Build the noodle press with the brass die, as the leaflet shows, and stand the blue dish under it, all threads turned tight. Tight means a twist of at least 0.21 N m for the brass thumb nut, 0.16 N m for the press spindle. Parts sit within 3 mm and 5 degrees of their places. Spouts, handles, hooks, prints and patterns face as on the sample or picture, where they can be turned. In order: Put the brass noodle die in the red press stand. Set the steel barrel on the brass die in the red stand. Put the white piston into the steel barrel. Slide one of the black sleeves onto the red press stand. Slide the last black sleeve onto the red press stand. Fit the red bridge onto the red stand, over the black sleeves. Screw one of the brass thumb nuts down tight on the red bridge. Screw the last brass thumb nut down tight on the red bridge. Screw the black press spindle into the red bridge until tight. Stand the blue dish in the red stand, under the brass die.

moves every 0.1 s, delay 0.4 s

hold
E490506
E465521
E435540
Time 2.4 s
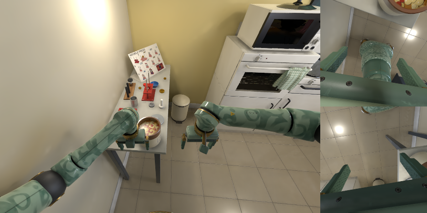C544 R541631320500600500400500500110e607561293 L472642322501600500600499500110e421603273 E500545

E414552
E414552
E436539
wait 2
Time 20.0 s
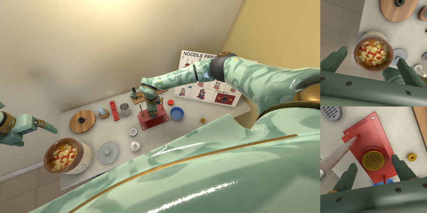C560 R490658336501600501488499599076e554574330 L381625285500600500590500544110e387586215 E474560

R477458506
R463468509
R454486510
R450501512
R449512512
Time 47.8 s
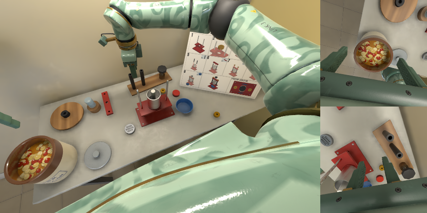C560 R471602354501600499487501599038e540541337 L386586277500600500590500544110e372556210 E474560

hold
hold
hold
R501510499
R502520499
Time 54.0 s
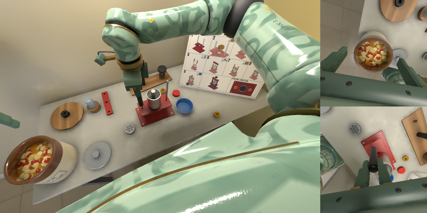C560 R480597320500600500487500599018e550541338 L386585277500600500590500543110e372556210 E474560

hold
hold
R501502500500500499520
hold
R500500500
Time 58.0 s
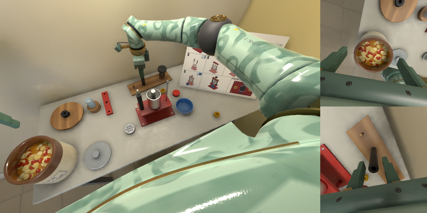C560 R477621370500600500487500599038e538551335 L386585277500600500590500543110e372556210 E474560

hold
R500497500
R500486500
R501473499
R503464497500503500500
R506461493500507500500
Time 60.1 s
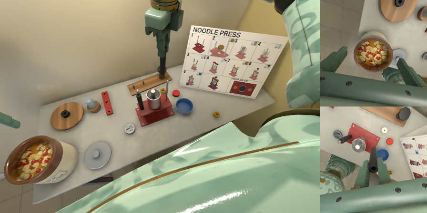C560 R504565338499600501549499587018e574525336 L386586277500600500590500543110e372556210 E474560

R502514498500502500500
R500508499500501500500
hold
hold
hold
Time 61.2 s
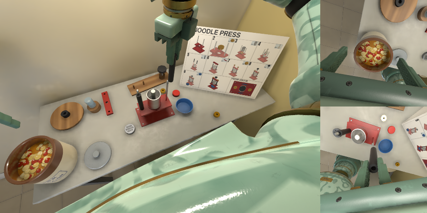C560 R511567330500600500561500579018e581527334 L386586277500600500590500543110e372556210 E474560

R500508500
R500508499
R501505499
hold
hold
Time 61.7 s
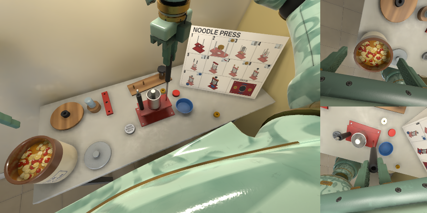C560 R508570332500600501561500579018e579528335 L386586277500600500590500543110e372556210 E474560

hold
R500512500
R500525500
R500531500
R500533499
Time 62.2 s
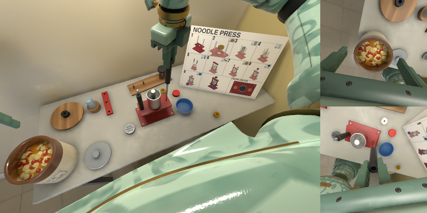C560 R508572332500600501561500579018e579530335 L386586277500600500590500543110e372556210 E474560

R500534499
R501534499
R501533500
R500531500
R500523499
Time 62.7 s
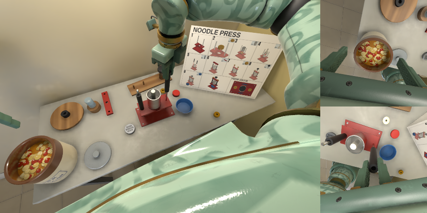C560 R508585332500600501561499579018e580537335 L386586277500600500590500543110e372556210 E474560

R500514499
R500506500
hold
hold
R501501499500500500520 L500500500500500500460
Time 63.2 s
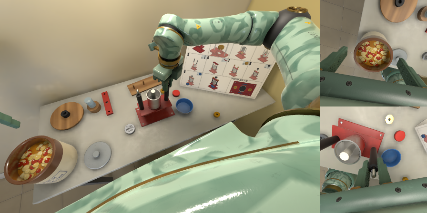C560 R508602332500600501561499579018e580546334 L386586277500600500590500543110e372556210 E474560

L500500500500500500460
L501499500500500500460
R500499500 L501499499500500500471
hold
hold
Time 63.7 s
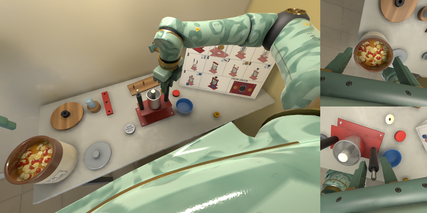C560 R508604332500600501561499579038e580546334 L386586277500600500590500544074e372556210 E474560

R500497500 L501500502
R500486500 L508505511e501501511
R500473500 L517510522e502500521
R501461500 L524513532e505504531
R502455500 L528516539501501500500
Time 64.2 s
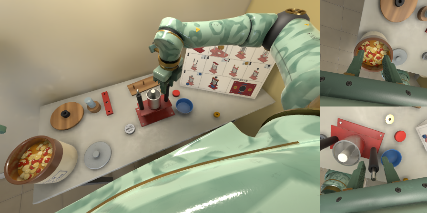C560 R508604332500600501561499579038e580547334 L386586277500600500590500543041e372556210 E474560

R507463500 L529517540
R514475500 L529517540
R526493500 L530517541e524518542
R536510500 L531517541e528518540
R541521500 L532517541501501500500e532517539
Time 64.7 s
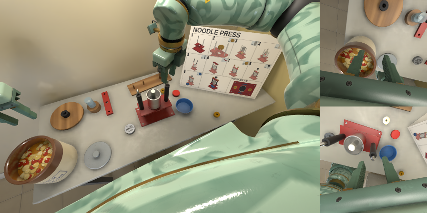C560 R509586332500600501561499579038e580538335 L397593293500600500590500543041e375558224 E474560

R541526500 L530517540e535515537
R541529500499500500500 L530519540e538514535
R541529500 L529520540501501500500e541512533
R540529500 L528524537e542512528
R540529500 L525530533
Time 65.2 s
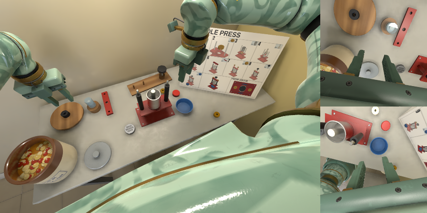C560 R526588333500600501561500579038e595537328 L413602315500600500591500542041e388567247 E474560

R539529500 L519538525501501500500
R539528500 L513544517e531512509
R540529500 L507542509e522512503
R538527500 L502534502
R531522499 L499526499
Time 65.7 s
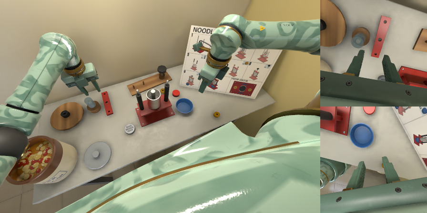C560 R548605333500600500561500579038e615539312 L428616336500600499591500541041e411573265 E474560

R522515499 L499517499
R512508500 L500509499
hold
hold
hold
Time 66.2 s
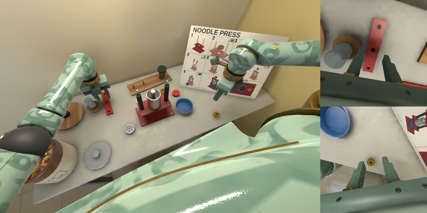C560 R567619333500600500561500579038e624537299 L430634339500600500591500541041e421577267 E474560

hold
hold
R499500500
hold
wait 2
L500509499
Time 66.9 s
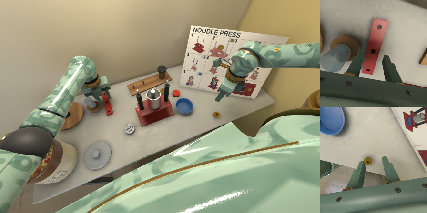C560 R570621334500600500561500579038e625537297 L430636339500600501591500541041e421578267 E474560

L499518499
L499519499
L500514499
L500508499
L500502500
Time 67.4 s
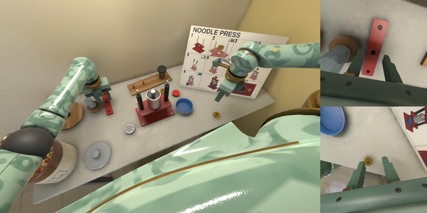C560 R569621334500600500561500579038e625537298 L430638339500600501591500541041e422578267 E474560

hold
hold
L500499500500500500460
hold
hold
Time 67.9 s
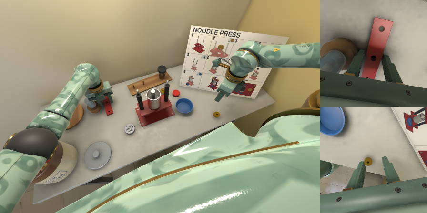C560 R569621334500600500561500579038e625537297 L430645339500600501591500541041e424579267 E474560

L500500499
L500497499
L500486499
L500471500
L500458500
L500451500500501500500
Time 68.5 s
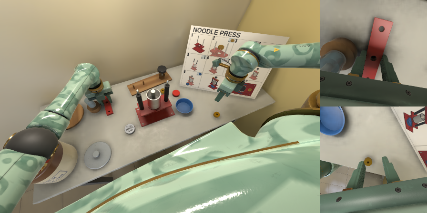C560 R569621334500600500561500579038e625537297 L430644339500600500591500541032e424579267 E474560

L502454500499507500500
L504461499499513500500
L508464499500517500500
L511465497500518499500
L516467495500517499500
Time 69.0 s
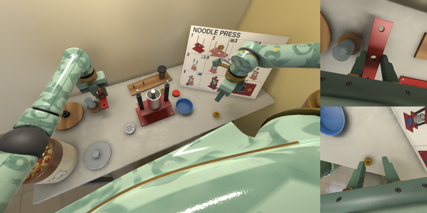C560 R569621334500600500561500579038e625537297 L430626339500600501592500539032e419577266 E474560

L520470494500517500500e496487506
L524472494500518500500e494481508
L527475493499518500500e495480508
L528477492499518500500e496479508
L529479491500518500500e499481508
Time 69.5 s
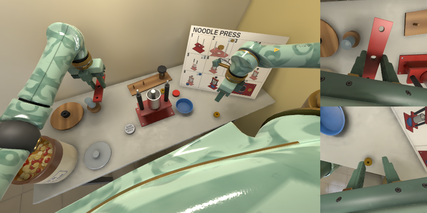C560 R569621334500600500561500579038e625537297 L435609337501600501599499511032e417572269 E474560

L531481491500518499500e503483508
L532484491499518499500e505483509
L532485491499518500500e508485509
L533486491500518500500e512490508
L533487490500518500500e513490508
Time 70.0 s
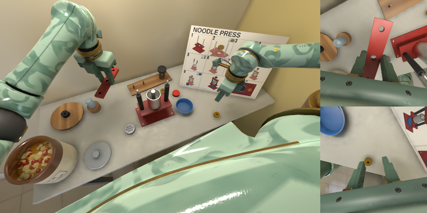C560 R569621334500600500561500579038e625537297 L451595333500600501597500474032e415562273 E474560

L533488490500517500500e512486508
L533488490500517500500e514486508
L533487491500518500500
L533488490500518499500
L532488490500517499500e517487507
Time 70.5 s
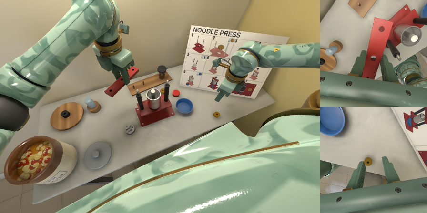C560 R569621334500600500561500579038e625537297 L469588328500600500582500443032e420555277 E474560

L533490490500517500500e519487507
L532493491500517500500e521490506
L526501492500515500500e516496503
L518509494500512500500e512504501
L509513497500507499500e507511499
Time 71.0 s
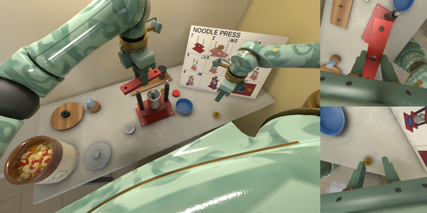C560 R569621334500600500561500579038e625537297 L486583323500600500561500420032e429549282 E474560

L503512499500503499500
L500506499
hold
hold
hold
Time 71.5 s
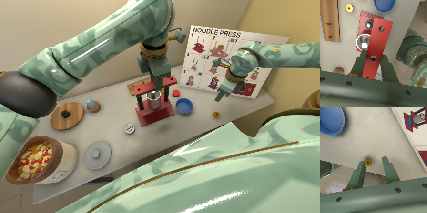C560 R569621334500600500561500579038e625537297 L498586320501600500539499408032e438549283 E474560

hold
L497499504
L494500509500500501500
L493501511
L493501511
L496501507
L498502503
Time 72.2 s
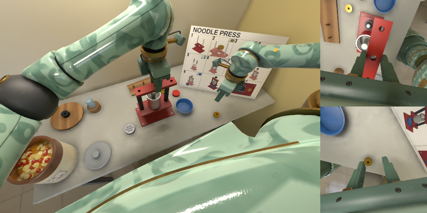C560 R569621334500600500561500579038e625537297 L498587320501600500538499408032e438550283 E474560

L499504500
L500507499
L500512499
L500516499
L500514500
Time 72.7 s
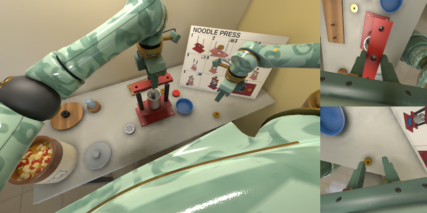C560 R569621334500600500561500579038e625537297 L495589325500600499538500408032e439551283 E474560

L500510500
L500504499
hold
hold
hold
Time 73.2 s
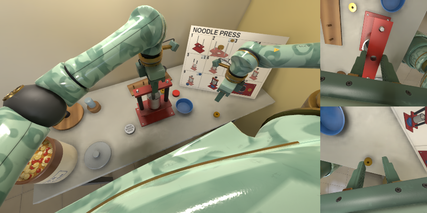C560 R569621334500600500561500579038e625537297 L495596325500600500538500408032e439556282 E474560

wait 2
R500499500500500500508 L500501500500500500510
L500501500500500500509
L500500499
hold
R501503495500498500500 L499492499e499499500
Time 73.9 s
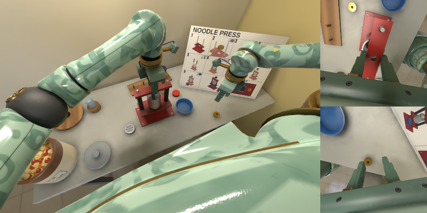C560 R569621334500600500561500579038e625537298 L495597325500600500538500408032e439557282 E474560

R502510488500494500500 L497480499
R503517481500490500500 L490475493
R504522475500487500500 L477478485
R504524477500487500500 L465485478
R503523483500489500500 L457493473
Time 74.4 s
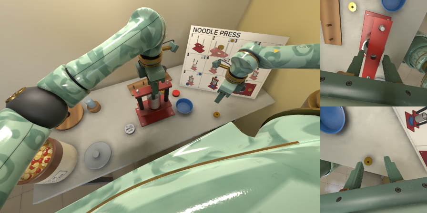C560 R570622332500600500559500581046e625537297 L494595325500600500538500408041e439557281 E474560

R501519490500492501500 L455498471e450502481
R501514496 L455499471e453504477
R501509499 L454500471499500500500e454501474
L454500470e455500470
L454500470e458500467
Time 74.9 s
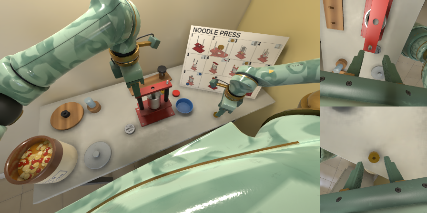C560 R572635322500600500540500592046e625538297 L478587315500600501538501408041e421550279 E474560

L454499470e461500464
L454499471e463500460
L454499471e466500457
L454500470e469500454
L454500470e473500451
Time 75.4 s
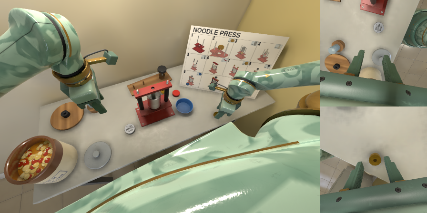C560 R572638322499600500539500592046e625539298 L453586299500600501538500408041e396552263 E474560

L454500471e477499448
L454500470e481498446
L459500473e486498450
L468500479e492497461
L479499487e496497476
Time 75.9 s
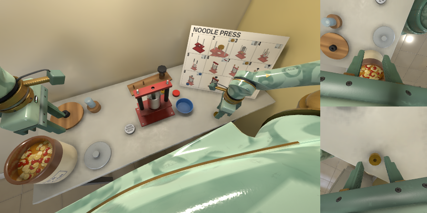C560 R572638322499600500539500592046e625539298 L428586283501600500538500408041e378552238 E474560

L491500494
L498500499
hold
hold
R502507500500497500500
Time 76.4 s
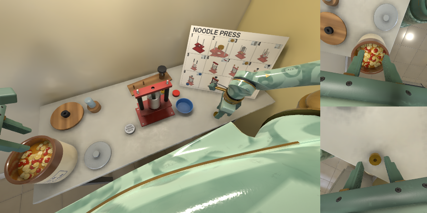C560 R572638322499600500539500592046e625539298 L411586272501600500538500408041e371551215 E474560

R503514501500494500500
R502516501500494500500
R501514500500495500500
R500508500
hold
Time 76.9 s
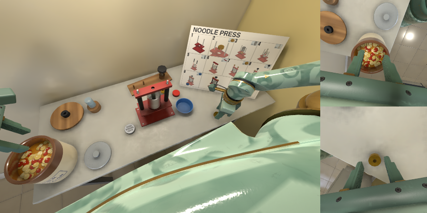C560 R572640322499600500536500593046e624539298 L411586272500600500538500408041e371551215 E474560

hold
R500499500500500500460
R500499500500500500460
R500500500500500500468
hold
R500497499
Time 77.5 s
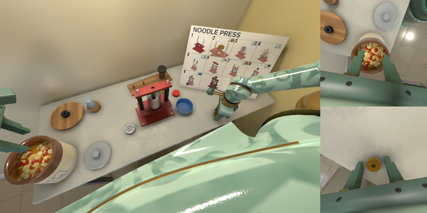C560 R573645322499600500530500595046e623542301 L411586272500600500538500408041e371551214 E474560

R500485499
R500471500500499500500
R500459500500497500500
R498452500500494500500
R491450500500489500500
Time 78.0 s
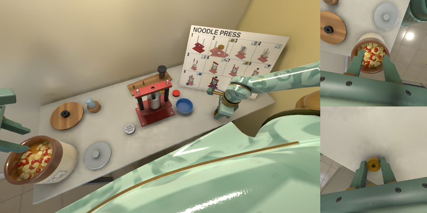C560 R573643322499600500530500595029e623542300 L411586272500600500538500408041e371551214 E474560

R483452500500486500500
R475456501500485499500
R467461501499484499500
R461466501499484500500
R458471501500484501500
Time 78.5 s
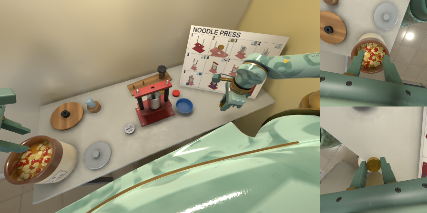C560 R571622322499600500521500598029e628533292 L411586272500600500538500408041e371551215 E474560

R455475501500484500500
R453478501500484500500e463510546
R451480501500484500500
R451482501500484500500
R451484501500484501500
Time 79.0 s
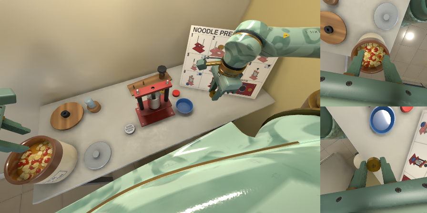C560 R550600322500600500488500599029e622537303 L411586272500600500538500408041e371551214 E474560

R452484501500485501500
R452484500500485501500
R451484500500484501500
R451483501500484500500
R452484501500485500500
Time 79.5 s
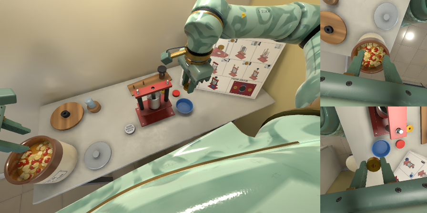C560 R523590323500600500458500591029e597541327 L411586272500600500538500408041e371551214 E474560

R452488501500485501500
R455493501500486501500
R466504501500488501500
R480515500501491501500
R491518500500494501500
